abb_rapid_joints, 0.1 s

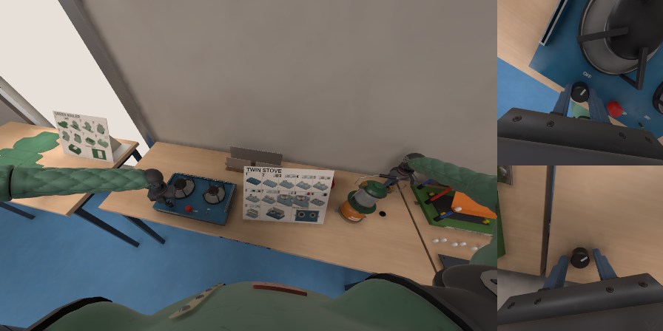R joints 45 66 -74 49 -87 60 150, 660 -904 17, -1 0 -100, -18 98 0, 48. L joints 82 62 -123 114 67 -55 -113, 582 369 89, 0 -1 -100, 11 -99 1, 31. Torso joints 884. Base. Head -4 49. Camera 140 -8 860, 65 -4 -75, -7 -100 0
T_ROB_R: MoveAbsJ [45.4,65.5,-73.6,49.0,-86.6,59.7,149.8], vmax, fine, tool0;
T_ROB_R: g_MoveTo 47.8;
T_ROB_L: MoveAbsJ [81.9,62.3,-123.2,114.2,66.7,-55.1,-113.1], vmax, fine, tool0;
T_ROB_L: g_MoveTo 30.7;
Set_torso [883.7];
Set_base [0.0,0.0,0.0];
Set_head [-3.9,48.6];

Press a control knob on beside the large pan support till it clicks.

T_ROB_L: MoveAbsJ [81.5,62.0,-123.2,113.6,66.7,-54.7,-113.3], vmax, fine, tool0;
T_ROB_L: g_MoveTo 21.1;
